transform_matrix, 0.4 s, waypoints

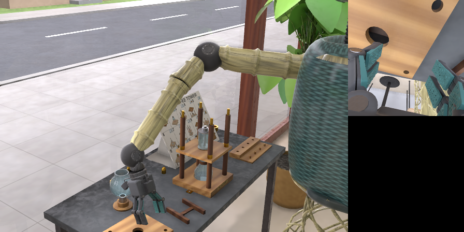R 574 332 71, -38 6 -92, -17 -99 0, 83. Base. Camera -118 1305 919, 49 -79 -36, -85 -53 1
matrix: 0.908 -0.169 -0.383 0.574 -0.157 -0.986 0.061 0.332 -0.388 0.004 -0.922 0.071; gripper: 0.083
base: 0.000 0.000 0.000

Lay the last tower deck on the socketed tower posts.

matrix: 0.908 -0.168 -0.383 0.573 -0.157 -0.986 0.061 0.334 -0.388 0.005 -0.922 0.041
